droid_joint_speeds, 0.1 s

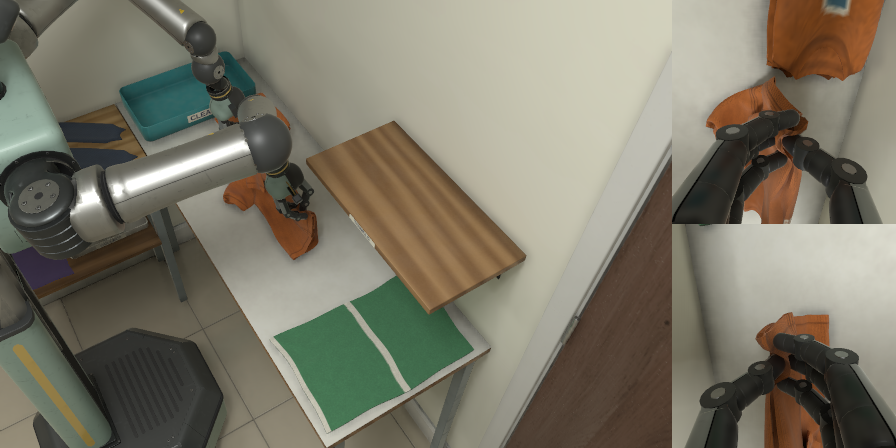R joints 99 14 -124 94 -64 -9 -10, 570 -115 906, 25 -16 -96, -97 -2 -25, 0, tips 0 -8 144, 23 0 144, 0 10 148, -23 -2 145. L joints 102 34 -124 105 -56 -11 -20, 566 184 930, 26 0 -97, 97 2 26, 2, tips 0 7 144, 23 4 144, 0 -13 147, -23 -2 145. Torso joints 802. Base. Camera 105 -1028 2130, 33 53 -78, 85 -52 1

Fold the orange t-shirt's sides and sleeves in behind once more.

[-0.02, -0.01, -0.01, -0.02, 0.01, -0.01, -0.01, 1.00, 0.000, 0.000, 0.000, 0.000, 0.000, 0.000, 0.000, 0.000, 0.000, 0.000, 0.000, 0.000, -0.06, -0.03, -0.01, -0.08, 0.04, -0.01, -0.04, 1.00, 0.000, 0.000, 0.000, 0.000, 0.000, 0.000, 0.000, 0.000, 0.000, 0.000, 0.000, 0.000, 0.000, 0.000, 0.000, 0.00]
